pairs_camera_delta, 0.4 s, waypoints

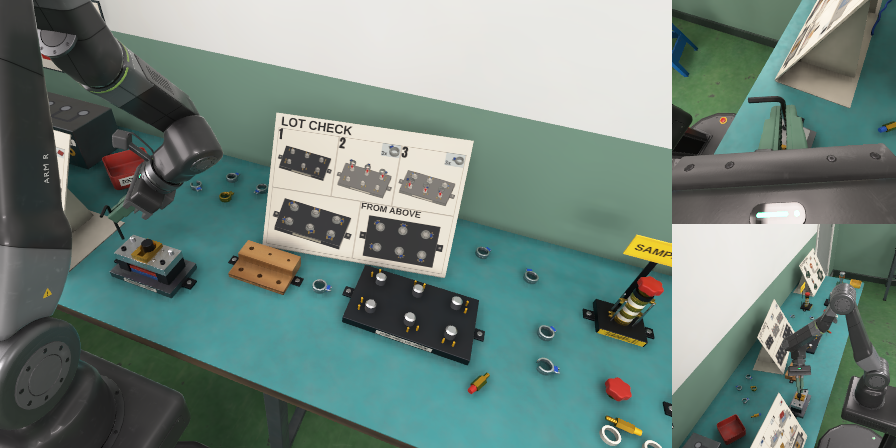R -415 -21 804, -78 49 38, -10 -70 70, 5. Base. Camera 716, 5 -73 -68

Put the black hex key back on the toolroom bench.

position x=+21 y=-29 z=+24 rotation rx=+3.8 ry=+9.0 rz=-21.0 grip=-5 | base forward=+0 left=+0 turn_left=+0.0
